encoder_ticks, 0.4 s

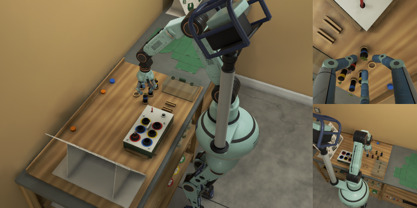R joints -2 21 117 1 37 -12, 430 14 981, 1 1 -100, 98 22 1, 41, tips 0 -29 146, 24 14 147, -24 14 146. Torso joints 314. Base. Camera -213 1238 2313, 29 -63 -72, -90 -44 2
2030,2287,3374,2057,2473,1917,41,0,-29,146,24,14,147,-24,14,146,314,0,0,2048

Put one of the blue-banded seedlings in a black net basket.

2033,2291,3373,2050,2468,1919,41,0,-29,146,24,15,147,-24,14,146,314,0,0,2048
